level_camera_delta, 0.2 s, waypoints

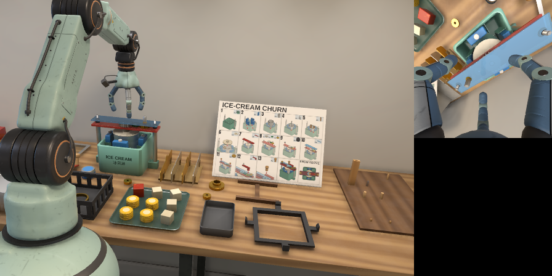R -275 437 1271, 0 100 -1, -27 1 96, 97, tips 0 -56 147, 49 28 147, -49 28 147. Base. Camera 679, 2 39 92, 100 -5 0

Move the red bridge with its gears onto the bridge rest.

R497500524501535500501t500500500i500500500m500500499 B500500500
